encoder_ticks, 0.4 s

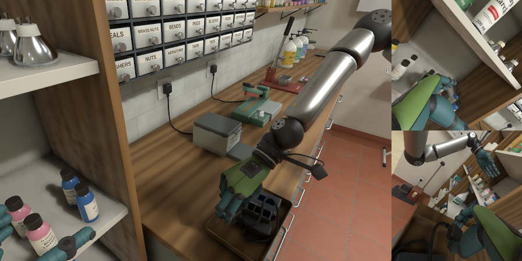R joints 111 6 -126 112 34 -4 61, 365 165 81, 9 24 -97, -12 97 23, 31, tips 15 22 124, 23 68 125, 6 69 125, -10 42 56, -22 41 51. L joints -5 27 70 125 86 -78 58, 363 491 281, 69 -71 -11, -72 -70 2, 96, tips 15 12 123, 21 -106 124, 4 -106 125, -13 -107 122, -28 -104 102. Camera 133 433 518, 70 -48 -53, -55 -84 3
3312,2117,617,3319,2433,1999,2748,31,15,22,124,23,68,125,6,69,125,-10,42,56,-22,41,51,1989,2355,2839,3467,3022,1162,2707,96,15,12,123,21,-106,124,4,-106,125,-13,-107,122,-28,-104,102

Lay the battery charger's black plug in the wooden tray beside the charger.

3221,2128,628,3306,2390,1959,2714,16,17,44,118,23,57,122,5,58,121,-11,42,56,-21,40,52,1989,2355,2839,3467,3023,1161,2707,96,15,12,123,21,-106,124,4,-106,125,-13,-107,122,-28,-104,102
